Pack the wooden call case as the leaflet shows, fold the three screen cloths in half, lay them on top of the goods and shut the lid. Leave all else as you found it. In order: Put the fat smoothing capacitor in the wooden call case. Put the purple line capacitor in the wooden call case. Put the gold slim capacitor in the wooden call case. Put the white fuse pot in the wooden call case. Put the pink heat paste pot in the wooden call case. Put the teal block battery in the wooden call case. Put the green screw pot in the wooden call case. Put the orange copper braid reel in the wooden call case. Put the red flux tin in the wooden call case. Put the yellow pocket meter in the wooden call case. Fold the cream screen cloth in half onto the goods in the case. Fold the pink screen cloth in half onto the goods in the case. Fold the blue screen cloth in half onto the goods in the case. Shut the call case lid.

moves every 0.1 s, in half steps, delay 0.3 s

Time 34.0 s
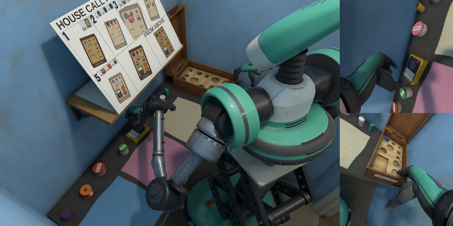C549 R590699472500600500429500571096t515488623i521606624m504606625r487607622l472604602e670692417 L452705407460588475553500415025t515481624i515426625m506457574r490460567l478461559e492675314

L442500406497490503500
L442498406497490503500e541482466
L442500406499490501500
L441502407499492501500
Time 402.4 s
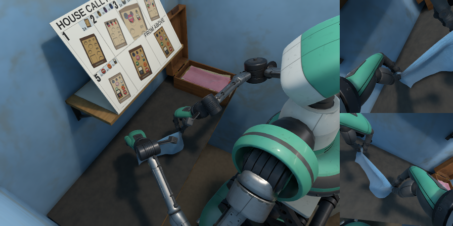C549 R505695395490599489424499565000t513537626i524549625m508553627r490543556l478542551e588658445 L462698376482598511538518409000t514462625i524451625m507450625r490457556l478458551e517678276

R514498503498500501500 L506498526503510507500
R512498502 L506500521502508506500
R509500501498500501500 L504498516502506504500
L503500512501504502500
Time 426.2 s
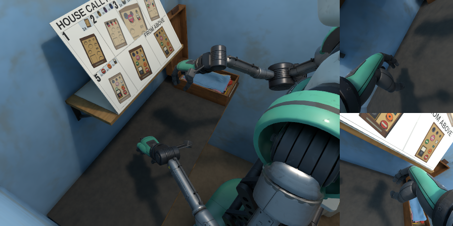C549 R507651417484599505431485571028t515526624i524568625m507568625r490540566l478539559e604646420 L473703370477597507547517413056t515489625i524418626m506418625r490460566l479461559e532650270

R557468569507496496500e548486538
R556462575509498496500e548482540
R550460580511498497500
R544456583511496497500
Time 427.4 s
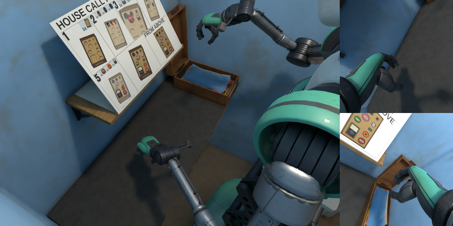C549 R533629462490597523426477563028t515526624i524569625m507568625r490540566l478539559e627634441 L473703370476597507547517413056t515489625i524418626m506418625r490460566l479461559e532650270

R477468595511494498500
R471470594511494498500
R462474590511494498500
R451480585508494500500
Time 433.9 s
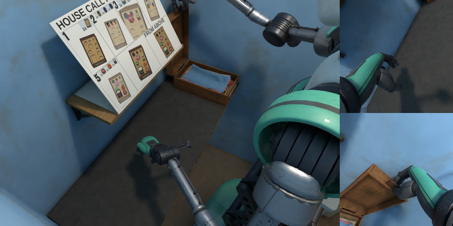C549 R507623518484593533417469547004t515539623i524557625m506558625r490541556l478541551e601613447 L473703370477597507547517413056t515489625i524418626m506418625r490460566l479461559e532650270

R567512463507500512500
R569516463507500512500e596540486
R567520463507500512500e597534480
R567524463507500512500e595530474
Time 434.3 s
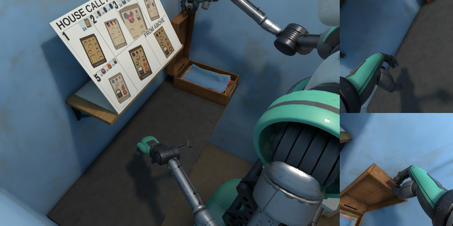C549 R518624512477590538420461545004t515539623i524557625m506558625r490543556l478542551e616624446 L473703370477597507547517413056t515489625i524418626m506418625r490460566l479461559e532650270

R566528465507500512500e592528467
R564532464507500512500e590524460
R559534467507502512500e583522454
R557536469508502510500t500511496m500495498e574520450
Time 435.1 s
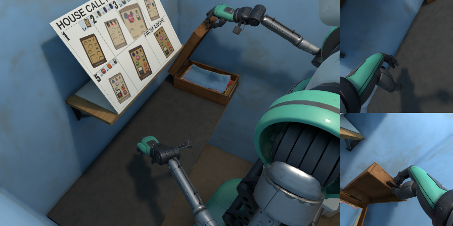C549 R544633497461579548430441540004t515537624i524556625m506557625r490543556l478542551e654637433 L473703370476597507547517413056t515489625i524418626m506418625r490460566l479461559e532650270

R525528490503500503500
R518522494501500502500
R508516500
hold
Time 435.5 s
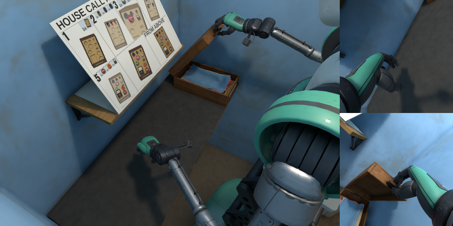C549 R552638492456574551434435538004t515537624i524556625m506556625r490543556l478542551e663641423 L473703370476597507547517413056t515489625i524418626m506418625r490460566l479461559e532650270

hold
R506512501500502498500t500512496m500497499
R513518499502502500500
R520526495503500503500
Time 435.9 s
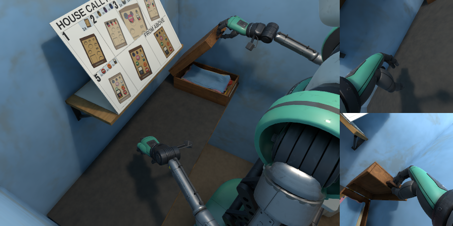C549 R555641491455573552435433537004t515537624i524556625m506556625r490543556l478542551e665641420 L473703370476597507547517413056t515489625i524418626m506418625r490460566l479461559e532650270

R527532490505500505500
R534542486506500510500
R539550485507500512500
R542558481507500514500
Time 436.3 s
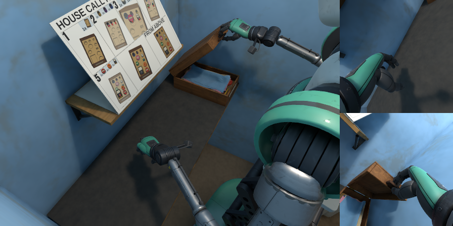C549 R558643489453571553437431535004t515537624i524556625m507556625r490543556l478542551e668642416 L473703370476597507547517413056t515489625i524418626m506418625r490460566l479461559e532650270

R544566480507500514500
R544570482508500516500
R541572483508500516500
R539576485509500514500
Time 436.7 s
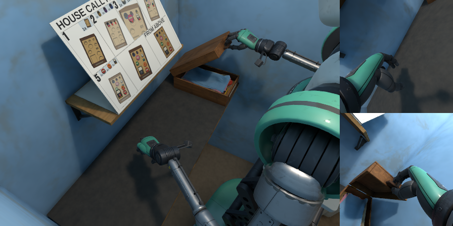C549 R566653485446563556444423531004t515537624i524556625m507556625r490543556l478542551e673644403 L473703370476597507547517413056t515489625i524418626m506418625r490460566l479461559e532650270

R536578486509500514500
R534580488508500516500
R531578491508500516500
R526576494509500514500
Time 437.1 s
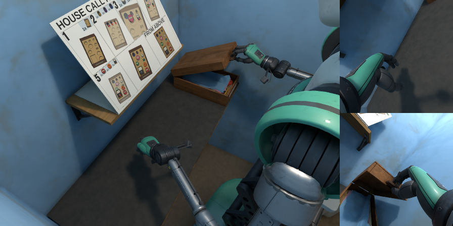C549 R574666480438552559453415526004t516537624i524556625m507556625r490543556l478542551e675645391 L473703370476597507547517413056t515489625i524418626m506418625r490460566l479461559e532650270

R522574495509500514500t498513495i499497499
R519570498507500512500
R516564500507500512500
R512554501506500510500
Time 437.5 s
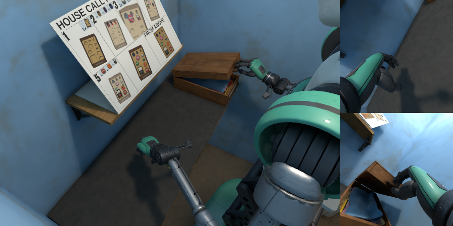C549 R580681477432540561464409520004t516537624i524556625m507556625r490543556l478542551e672648387 L473703370476597507547517413056t515489625i524418626m506418625r490460566l479461559e532650270

R510546502504500509500
R507538504504500507500
R505530505503500505500
R503518505501502502500
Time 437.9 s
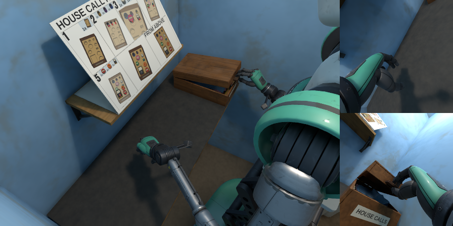C549 R582693475428531562472405515004t516537624i524556625m507556625r490543556l478542551e665652389 L473703370476597507547517413056t515489625i524418626m506418625r490460566l479461559e532650270

R502510507501502502500
R502506507
hold
hold
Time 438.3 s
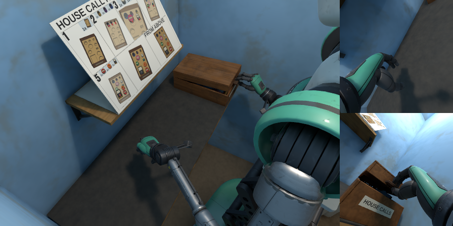C549 R583698475427527562476404513004t516537624i524557625m507556625r490543556l478542551e660654392 L473703370476597507547517413056t515489625i524418626m506418625r490460566l479461559e532650270

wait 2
R501504504500502502500
R501508502499502504500t497512495m500498499
R501510502501500504500
R503510503
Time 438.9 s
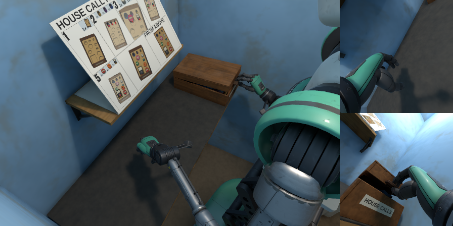C549 R583699475426526562476404513004t516537624i524557625m507556625r490543556l478542551e659655393 L473703370476597507547517413056t515489625i524418626m506418625r490460566l479461559e532650270

R503510503501500502500
R501512502501502502500
R501512504501502502500
R501512504501500502500
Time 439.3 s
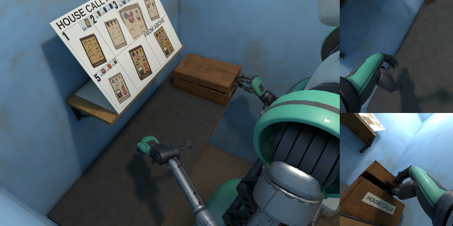C549 R583701475426525562478403512004t515537623i523557625m507557625r490543556l478542551e657655394 L473703370476597507547517413056t515489625i524418626m506418625r490460566l479461559e532650271

R501510504501500502500
R501510504501500502500
R501508504
R501506504501502502500
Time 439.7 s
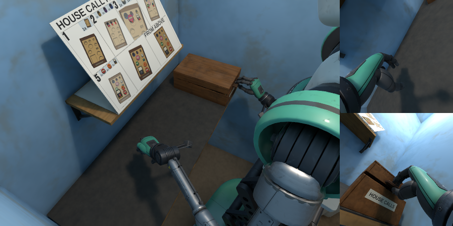C549 R584704475425522562481403511005t515537623i524557625m507557625r490543556l478542551e654656396 L473703370476597507547517413056t515489625i524418626m506418625r490460566l479461559e532650270

R501506504
R501506504
R501506504
R501508504
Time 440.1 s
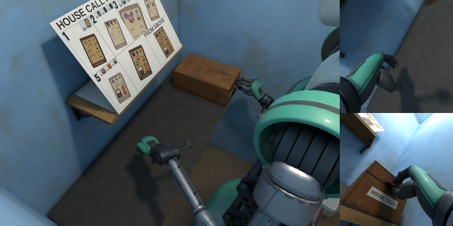C549 R584705475425521563482402511005t515537623i524557625m507557625r490543556l478542551e651657397 L473703370476597507547517413056t515489625i524418626m506418625r490460566l479461559e532650270

R501508504m499495498
R501510504t500510497i499494498
R499500504
hold
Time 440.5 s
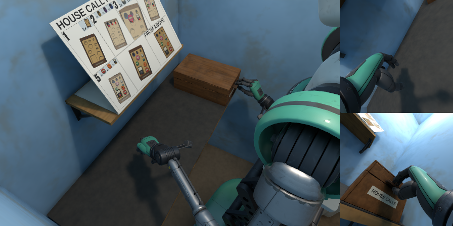C549 R584706475425520563483402510005t514539623i524559625m507559626r490543556l478542551e649657398 L473703370476597507547517413056t515489625i524418626m506418625r490460566l479461559e532650270

R499500504500500500500t500509497i499491497m499493497
hold
hold
hold
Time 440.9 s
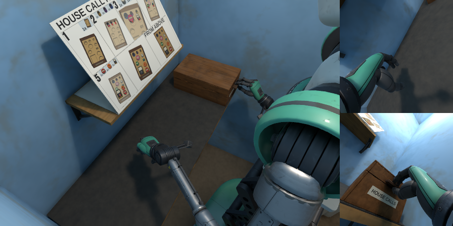C549 R584706475425520563483402510005t514539623i524559625m506558626r490543556l478542551e650657398 L473703370476597507547517413056t515489625i524418626m506418625r490460566l479461559e532650270

Rt500505498i499496499m500497499
R501502504t500501500i500499500m500499500
Rt500499500i500501500m500501500
Rt500499500i500502500m500502500
Rt500498500i500502500m500502500
Rt500497500i500503500m500502500
Rt500491501i500508500m500508500r500499502l500499501
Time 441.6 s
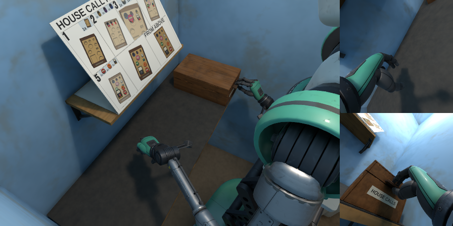C549 R584706475425519563483402510007t514538624i525559626m506559626r490543556l478542551e649657398 L473703370476597507547517413056t515489625i524418626m506418625r490460566l479461559e532650270

Rt501485501i500515500m500512500r500498506l501498505
Rt501482500i501523499m500516499r500499505l500499503
Rt501481500i500529498m500517499r500499503l501499505
Rt500482500i498533497m500517500r500498504l500500503
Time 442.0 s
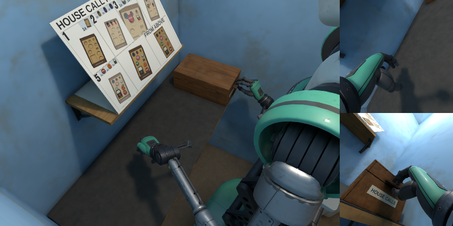C549 R584706475425520563483402510014t514534624i525562625m506563626r490543556l478542551e649657398 L473703370476597507547517413056t515489625i524418626m506418625r490460566l479461559e532650270

Rt500487500i496528497m500511500l500500502
Ri497519498r500499503l500500502
Ri498508499r500500502
Ri499501500
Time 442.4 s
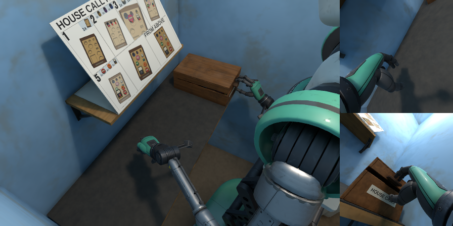C549 R585706475425520563483402510060t515511624i524589623m506584625r490540562l478540557e649657398 L473703370476597507547517413056t515489625i524418626m506418625r490460566l479461559e532650271

Ri499497501r500501501l501499501
Ri499494502
Ri500492502
R497498503i500492502
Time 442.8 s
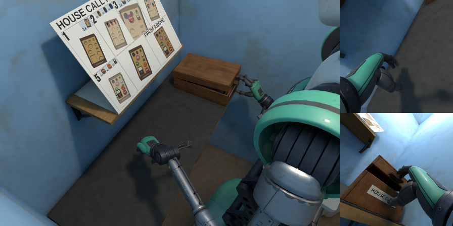C549 R584706475425519563483402510078t515504624i521604622m506589625r490539565l478540559e649657399 L473703370476597507547517413056t515489625i524418626m506418625r490460566l479461559e532650270

R497498503i501492502
R501498502i501494502
R504498499i501496501
R510498494i502499500
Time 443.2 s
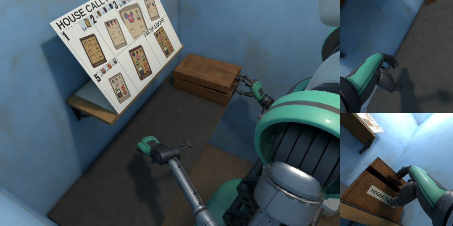C549 R585706475425519563483402509073t515504624i521594624m506589625r490540566l479539559e649657398 L473703370476597507547517413056t515489625i524418626m506418625r490460566l479461559e532650270

R517498488
R526496479499500498500
R536494470
R540486460496500493500
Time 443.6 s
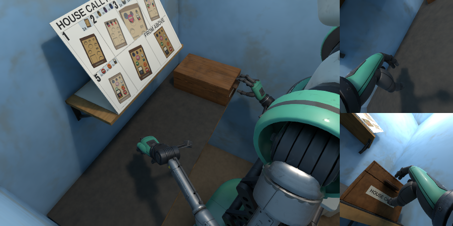C549 R586705474425520563483402510070t515504624i523589626m506589625r490540566l479539559e651657397 L473703370477597507547517413056t515489625i524418626m506418625r490460566l479461559e532650270

R539474448491500486500
R534462436488500481500
R530454427487500476500
R523450430486500474500
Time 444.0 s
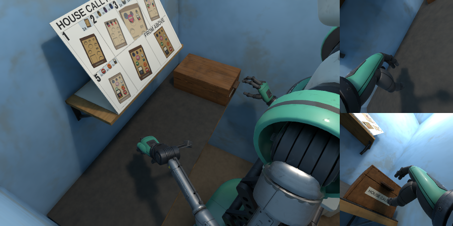C549 R593704467426524562479403513070t515504624i524589626m506589625r490540566l479539559e659655391 L473703370477597507547517413056t515489625i524418626m506418625r490460566l479461559e532650270

R513452439485500476500
R504460450488498481500
R499466461491498486500
R497474470493500488500
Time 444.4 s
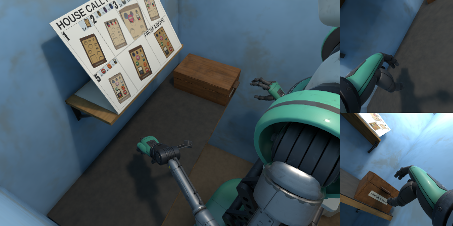C549 R600695453432544559461411522070t515504624i524589626m506589625r490540566l479539559e678642374 L473703370476597507547517413056t515489625i524418626m506418625r490460566l479461559e532650270

R496482481496500493500
R499490487
R499496496500500500500
R500498500
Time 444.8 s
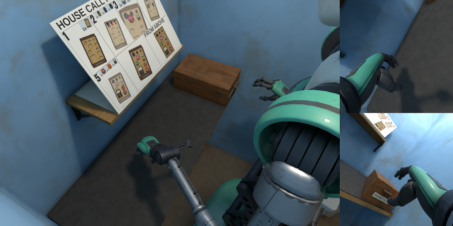C549 R600690445438555556452417528070t515504624i524589625m506589625r490540566l479539559e686631366 L473703370476597507547517413056t515489625i524418626m506418625r490460566l479461559e532650270

hold
hold
hold
hold
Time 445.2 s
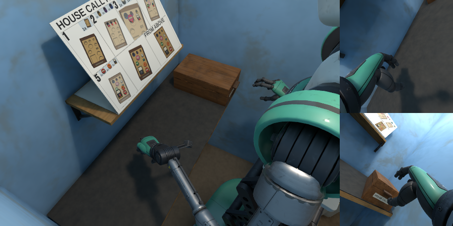C549 R600689444438556556451417528070t515504624i524589625m506589625r490540566l479539559e687630364 L473703370476597507547517413056t515489625i524418626m506418625r490460566l479461559e532650270

hold
hold
hold
hold
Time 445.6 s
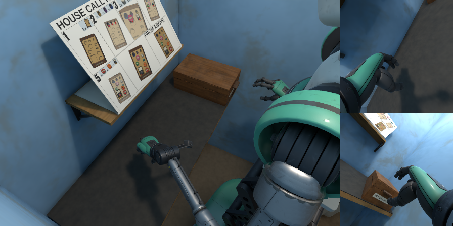C549 R600689444438555556451417528070t515504624i524589625m506589625r490540566l479539559e687630365 L473703370476597507547517413056t515489625i524418626m506418625r490460566l479461559e532650270

hold
hold
hold
hold
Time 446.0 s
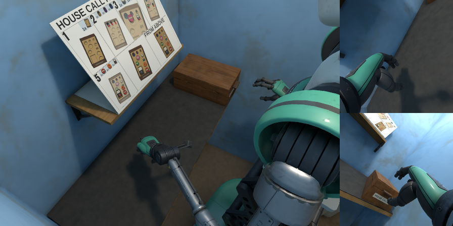C549 R600689444438555556451417528070t515504624i524589625m506589625r490540566l479539559e687630365 L473703370476597507547517413056t515489625i524418626m506418625r490460566l479461559e532650270

done
